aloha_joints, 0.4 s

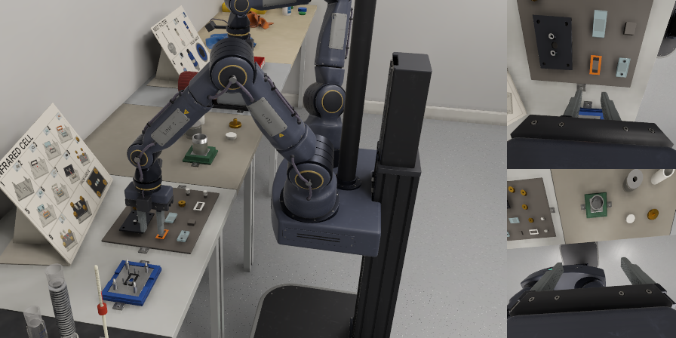R joints -26 -1 -1 105 -18 85 28, 329 -174 314, 0 0 -100, 0 -100 0, 110. L joints 3 30 -13 104 -19 43 89, 447 312 66, 0 0 -100, -100 1 0, 35. Torso joints 481. Base. Camera -25 1389 900, 17 -85 -50, -98 -20 1
[0.053, 0.532, -0.225, 1.807, -0.337, 0.753, 1.559, 0.32, -0.452, -0.022, -0.014, 1.832, -0.317, 1.491, 0.489, 1.00, 0.481, 0.000, 0.000, 0.000]

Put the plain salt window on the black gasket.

[-0.183, 0.586, -0.232, 1.880, -0.344, 0.713, 1.814, 0.32, -0.452, -0.022, -0.014, 1.832, -0.317, 1.490, 0.489, 1.00, 0.481, 0.000, 0.000, 0.000]
